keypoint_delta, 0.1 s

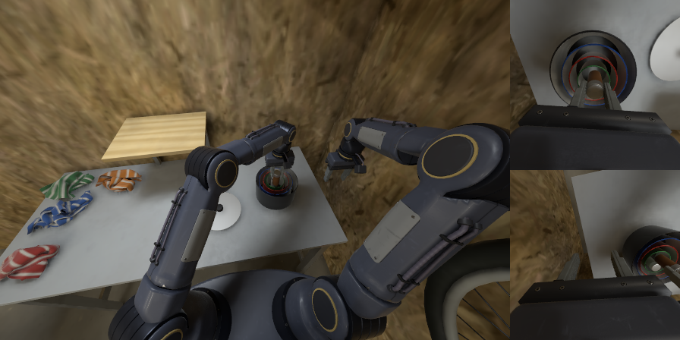R 316 522 426, 1 100 0, -100 1 -9, 59. L 97 573 490, 0 100 0, -100 0 -9, 31. Base. Head -5 48. Camera 733, 0 75 67, 100 0 0

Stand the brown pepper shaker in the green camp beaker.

L501506500530500503469500498 B500500500
